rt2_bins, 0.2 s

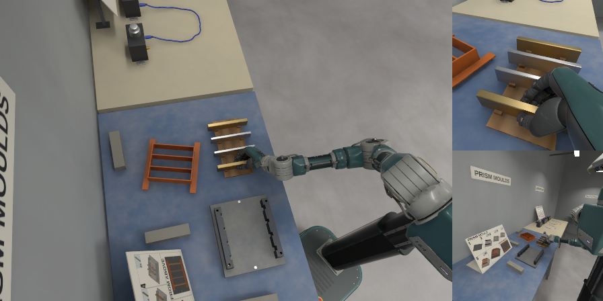R 204 -581 37, 51 -23 -83, -42 -91 0, 9, tips 15 34 124, 21 58 125, 4 58 125, -12 58 122, -27 64 109. Base. Camera 645 -264 1294, -32 -28 -91, -79 61 8

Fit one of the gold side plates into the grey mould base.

0 129 127 136 128 128 128 255 128 130 127 128 126 127 128 127 128 128 128 128 128 128 128 128 128 128
